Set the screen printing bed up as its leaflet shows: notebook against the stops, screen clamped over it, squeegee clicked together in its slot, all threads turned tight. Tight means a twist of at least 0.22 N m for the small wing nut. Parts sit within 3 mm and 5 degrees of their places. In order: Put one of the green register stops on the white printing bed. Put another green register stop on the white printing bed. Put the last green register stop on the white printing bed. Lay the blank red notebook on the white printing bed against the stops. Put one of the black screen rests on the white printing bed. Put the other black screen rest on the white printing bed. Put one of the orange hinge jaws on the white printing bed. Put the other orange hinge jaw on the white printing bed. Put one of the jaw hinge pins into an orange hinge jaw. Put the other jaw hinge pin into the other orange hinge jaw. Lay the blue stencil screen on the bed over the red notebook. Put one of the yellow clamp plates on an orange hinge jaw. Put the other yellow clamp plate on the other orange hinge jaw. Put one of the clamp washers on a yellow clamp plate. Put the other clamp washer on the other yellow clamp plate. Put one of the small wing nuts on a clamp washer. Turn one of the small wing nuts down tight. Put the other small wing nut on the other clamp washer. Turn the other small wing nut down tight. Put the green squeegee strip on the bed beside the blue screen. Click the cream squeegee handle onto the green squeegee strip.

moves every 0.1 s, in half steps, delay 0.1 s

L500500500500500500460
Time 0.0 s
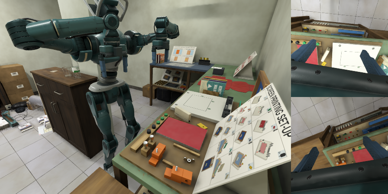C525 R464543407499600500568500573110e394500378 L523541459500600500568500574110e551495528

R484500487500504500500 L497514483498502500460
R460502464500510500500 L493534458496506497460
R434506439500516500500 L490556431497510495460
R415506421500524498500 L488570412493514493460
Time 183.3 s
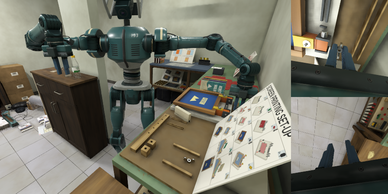C525 R400543408500600500600500491029e343508455 L622593406502600501583499445013e604511474

L498370500
L500370500502496500500
L500370500502496500500
L498376500
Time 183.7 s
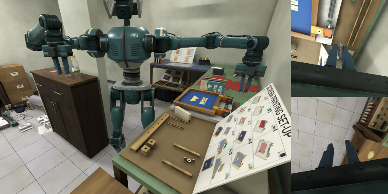C525 R400543408500600500600500491029e343508455 L622562406502600501585499447013e604510478

L498412502500498500500
L498454502
L498474502
L497476504
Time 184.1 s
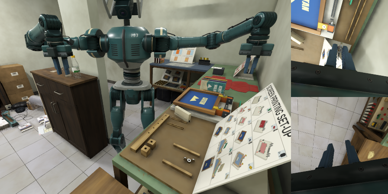C525 R400543408500600500600500491029e343508455 L621543406502600500586499449013e604510475

L497474504500498500500
L497474504
L497474504
L497474504
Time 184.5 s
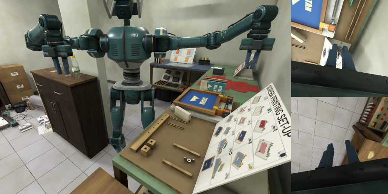C525 R400543408500600500600500491029e343508455 L621538407502600500587499450013e604510474

Re502500500 L497474504502498500500e499490494
L495472507
L489468518e498482512
L482462529500498502500e496458532
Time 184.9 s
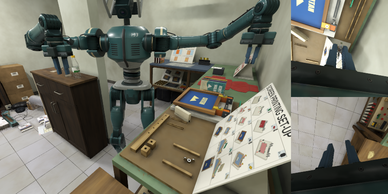C525 R400543408500600500600500491029e342508455 L620531408502600501587499451013e604508473

L480458533e495452540
L478454533500498500500e493454537
L466460553500498500500e483438568
L450468584500496500500e463412611
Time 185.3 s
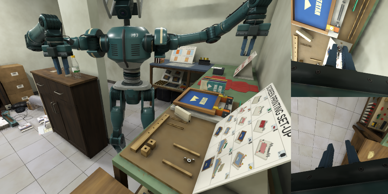C525 R400543408500600500600500491029e343508454 L616522414502600501588499452013e603500480

L439478609500494502500e441404636
L436490616500494502500e431430634
L454498620500496502500e435476622
L482502619502496502500e441508609
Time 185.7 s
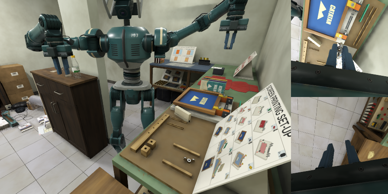C525 R400543409500600500600500491029e343508454 L604517434503600500589498455013e592482506

L534502594502496502500
L585502558502496502500
L615520525500494502500e508504491
L621544506500494500500e519504475
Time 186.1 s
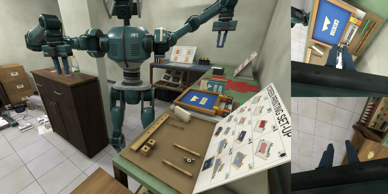C525 R400543409500600500600500491029e343508454 L609517454501600501590499457013e584484521

L600574500500496498500
L571604499500496498500
L541622499500496498500
L520630500500496498500
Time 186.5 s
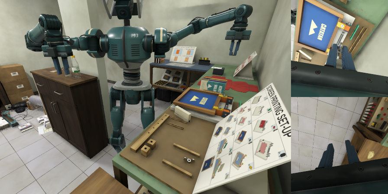C525 R400543408500600500600500491029e343508454 L628528455500600501592500460013e589488517

L508632499500496498500
L504630501500496500500
L502630500500496500500
L500628498498496500500
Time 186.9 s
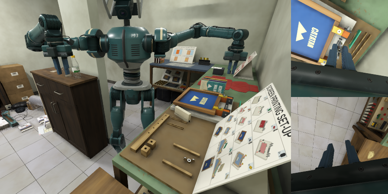C525 R400543408500600500600500491029e343508454 L633560456501600501593500463013e591495517

L500616500
L502596500500498498500
L500560500
L500524500
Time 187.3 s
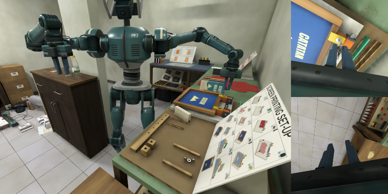C525 R400543408500600500600500491029e343508454 L633585456501600501594499465013e594501513

hold
hold
hold
hold
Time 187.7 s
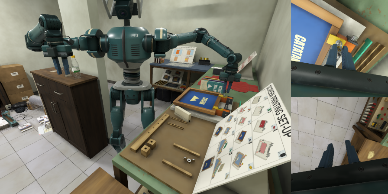C525 R400543408500600500600500491029e343508454 L633588456502600501594499465013e595501512

L499512504
L497526506
L498530502e505514495
L500522500
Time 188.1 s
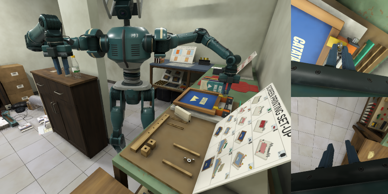C525 R400543408500600500600500491029e343508454 L632591456502600501594499465013e595502512

L500512500
hold
hold
hold
L500502500500500500532
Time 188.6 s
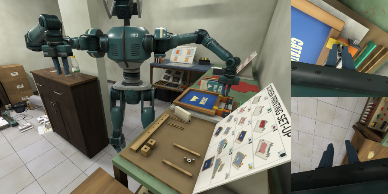C525 R400543408500600500600500491029e343508454 L632593456502600501594499465013e596503511

hold
hold
hold
L500500500
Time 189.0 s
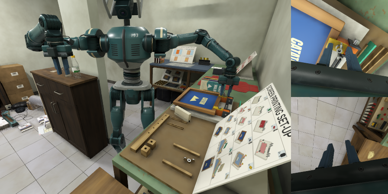C525 R400543408500600500600500491029e343508454 L632593456502600501594499465037e596503511

hold
hold
L498498500500502500500
L498496498500476500500
L500498500500428500500
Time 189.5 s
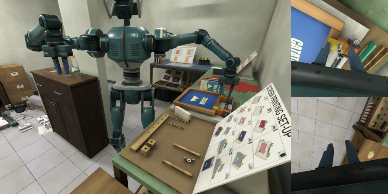C525 R400543408500600500600500491029e343508454 L632593456502600501594499465045e596503511

L500500500500392502500e500496498
L500500500500382502500
L500500500500380500500
L500500500500376500500e501494496
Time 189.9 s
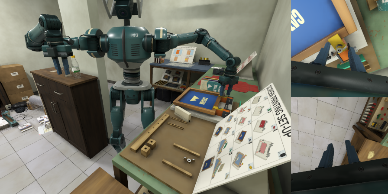C525 R400543408500600500600500491029e343508454 L632593456501600501595499531045e596502511

L498500500500380500500
L500498500500378500500
L500500500500380500500e501492496
L500500500500378500500
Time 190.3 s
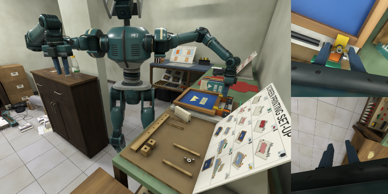C525 R400543408500600500600500491029e343508454 L632593456501600501535498594045e596500509

L500500500500378500500
L500500500500380500500e501492494
L500500500498378500500
L500500500498378500500
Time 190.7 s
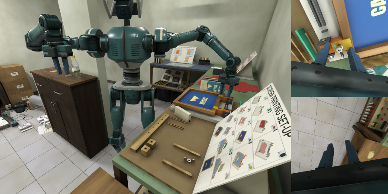C525 R400543408500600500600500491029e343508454 L632593456501600502458499591045e596498508

L500500500500406500500
L500500498500454500500e500500500
L500500500500488500500
hold
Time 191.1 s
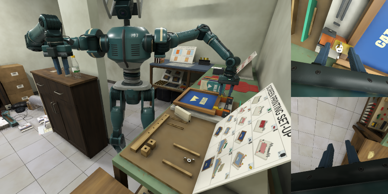C525 R400543408500600500600500491029e343508454 L632593456502600501407501538045e597497507

hold
L500500500500500500460
L500500500500500500460
L500500500500500500460
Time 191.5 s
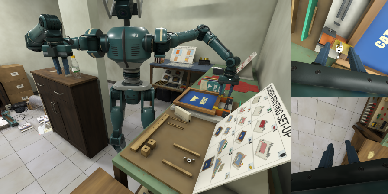C525 R400543408500600500600500491029e343508454 L632593456502600501407501536041e596497507

hold
hold
hold
hold
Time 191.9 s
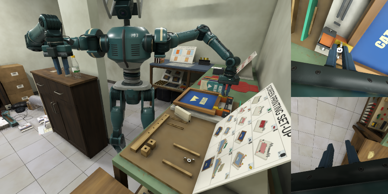C525 R400543408500600500600500491029e343508454 L632593456502600501407501536013e596497507

hold
L500502500500526500500
L500502500500570500500
L500504500500604500500
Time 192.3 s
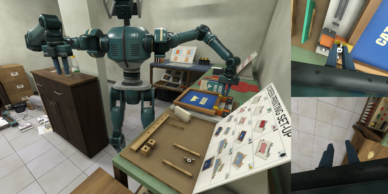C525 R400543408500600500600500491029e343508454 L632593456502600501409501542013e596497507

L500504500500614500500
L500502500500614500500e498514510
L500502500500614500500
L500502500500614500500
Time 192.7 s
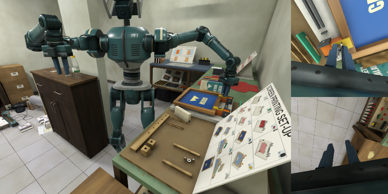C525 R400543408500600500600500491029e343508454 L632593456501600501477499597013e596499509

L500502500500616500500
L500502500500616500500
L500502500500614500500e499510506
L500502500500614500500
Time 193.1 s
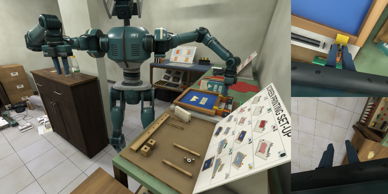C525 R400543408500600500600500491029e343508454 L632593456501600501558498581013e596500510

L500502500500614500500
L500502500500614498500
L500502500500616498500e499512506
L500502500500616500500
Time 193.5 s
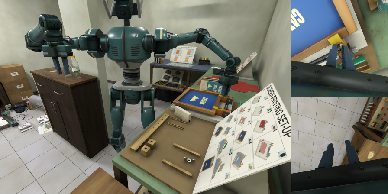C525 R400543408500600500600500491029e343508454 L632593456502600501599498510013e596502510

L500502500500614500500
L500502500500616500500
L500502500500614500500
L500502500500614500500e499510504
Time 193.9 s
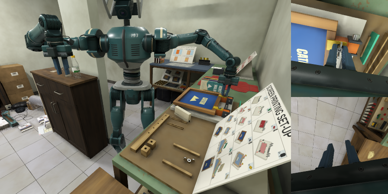C525 R400543408500600500600500491029e343508454 L632593456501600501573500432013e596503511

L500502500500616500500
L500502500500616500500
L500502500500614500500
L500502500500562500500
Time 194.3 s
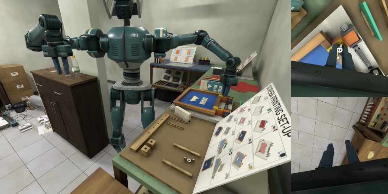C525 R400543408500600500600500491029e343508454 L632593456501600501497501400013e596505512

L500502500500470500500e500506502
L500502500500404500532
L500502500500382500500
L500500498500376500500
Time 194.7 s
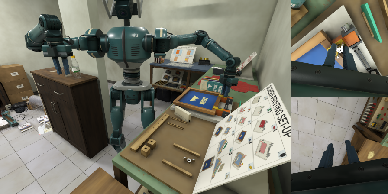C525 R400543408500600500600500491029e343508454 L632593456501600501513501401018e596505512

L500498498500378500500e500496498
L500500500500380500500
L502500502500380500500
L500500500500380500500e500494498
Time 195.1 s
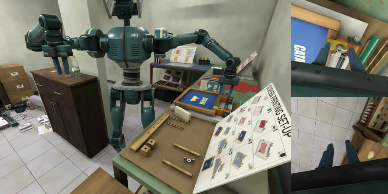C525 R400543408500600500600500491029e343508454 L632593456501600501591499459045e596504511

L500500498500380500500
L500500500500378500500
L500500500500378500500e500496498
L500498500500378500500
